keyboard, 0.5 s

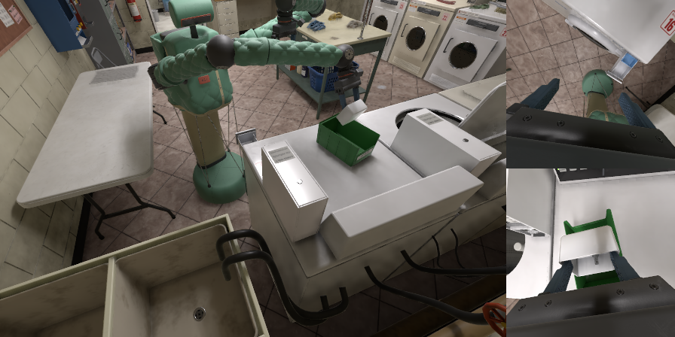R 409 568 904, 26 87 -41, -84 0 -53, 69. L 127 424 1186, 0 100 0, -78 0 -63, 110. Camera 1713, -4 73 69, 100 5 0

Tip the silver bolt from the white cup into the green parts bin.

R> d4 f15 s6 k18 l11 z3
